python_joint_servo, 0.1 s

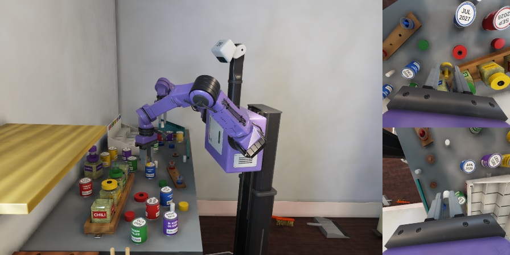R joints 97 99 111 128 48 147 -107, 325 -395 233, 0 0 -100, 99 -17 0, 18. L joints 138 11 49 100 -21 -73 34, 453 27 160, 0 -1 -100, 71 71 -1, 31. Torso joints 725. Base. Camera 548 1180 627, -24 -94 -26, -97 24 4
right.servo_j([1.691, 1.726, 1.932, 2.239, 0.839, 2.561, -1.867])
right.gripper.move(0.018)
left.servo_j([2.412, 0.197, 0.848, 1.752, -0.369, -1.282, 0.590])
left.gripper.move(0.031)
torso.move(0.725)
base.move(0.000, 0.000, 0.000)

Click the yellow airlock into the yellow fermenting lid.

right.servo_j([1.690, 1.724, 1.937, 2.237, 0.834, 2.570, -1.874])
right.gripper.move(0.014)
left.servo_j([2.351, 0.238, 0.790, 1.568, -0.343, -1.388, 0.519])
left.gripper.move(0.021)
torso.move(0.724)
